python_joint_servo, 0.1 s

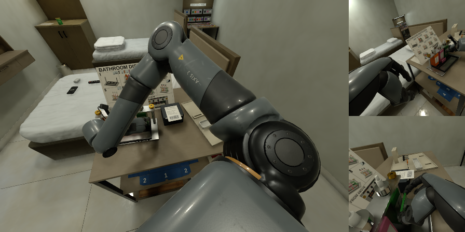R joints 107 31 -116 111 91 -101 -125, 515 -147 107, 60 -40 -70, -57 -82 -3, 29, tips 16 14 123, 26 74 125, 6 45 64, -13 42 57. L joints 62 74 -32 69 121 -87 -28, 617 357 304, -16 -30 -94, -68 72 -12, 12, tips 17 -26 124, 25 -67 125, 6 -44 75, -13 -40 66. Torso joints 611. Base. Head -38 48. Camera 113 -47 565, 53 -41 -74, -61 -79 0
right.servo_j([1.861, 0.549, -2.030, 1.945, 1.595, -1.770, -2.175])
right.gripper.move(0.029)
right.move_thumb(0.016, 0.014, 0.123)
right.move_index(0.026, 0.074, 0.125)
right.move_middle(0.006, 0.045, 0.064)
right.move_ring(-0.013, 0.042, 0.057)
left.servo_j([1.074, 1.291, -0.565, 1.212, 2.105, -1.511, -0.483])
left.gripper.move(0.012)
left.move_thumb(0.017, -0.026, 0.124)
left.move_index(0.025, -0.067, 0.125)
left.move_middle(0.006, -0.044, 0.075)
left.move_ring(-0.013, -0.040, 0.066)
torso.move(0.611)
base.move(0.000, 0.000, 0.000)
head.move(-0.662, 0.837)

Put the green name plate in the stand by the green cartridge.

right.servo_j([1.804, 0.498, -2.070, 1.899, 1.555, -1.721, -2.155])
right.gripper.move(0.013)
right.move_thumb(0.019, 0.031, 0.121)
right.move_index(0.025, 0.058, 0.121)
right.move_middle(0.006, 0.044, 0.064)
right.move_ring(-0.013, 0.041, 0.057)
left.servo_j([1.072, 1.292, -0.564, 1.213, 2.107, -1.510, -0.484])
left.move_index(0.026, -0.066, 0.125)
left.move_middle(0.006, -0.043, 0.075)
